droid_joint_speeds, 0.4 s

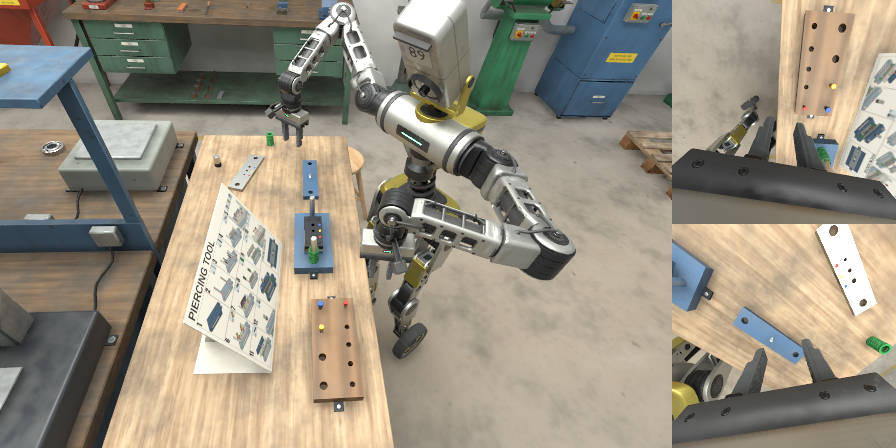R joints 30 126 -45 134 108 -63 3, 235 -411 191, 0 0 -100, 26 -97 0, 49. L joints 101 52 -89 108 99 -97 101, 420 217 244, 0 1 -100, 70 -71 -1, 29. Torso joints 481. Base. Camera 839 505 921, -47 -50 -73, -77 63 5

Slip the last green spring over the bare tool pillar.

[0.00, 0.00, 0.00, 0.00, 0.00, 0.00, 0.00, 0.55, 0.00, 0.00, 0.00, 0.00, 0.00, 0.00, 0.00, 0.74, 0.000, 0.000, 0.000, -0.492]
